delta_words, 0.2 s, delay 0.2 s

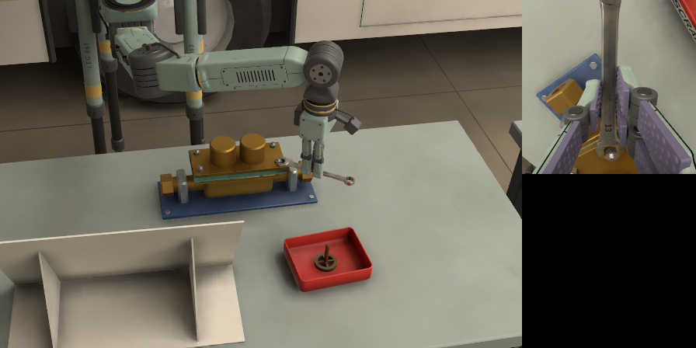R 141 1010 1220, 0 100 0, -40 0 -92, 13. Base. Camera 1130, 2 65 76, 100 -3 0

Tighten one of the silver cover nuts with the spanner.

R left 10 near 1 cw 2 close 13
